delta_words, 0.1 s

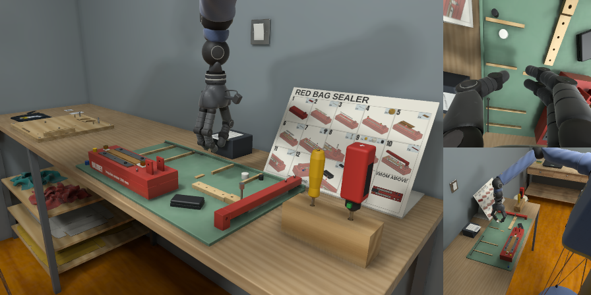R -18 288 957, -1 100 1, -62 1 -78, 30, tips 0 -27 177, 15 25 178, -15 25 178. Camera 406, 0 30 95, 100 0 0

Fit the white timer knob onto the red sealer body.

R right 27 near 5 cw 1 open 1t500500499i500500500m500500500
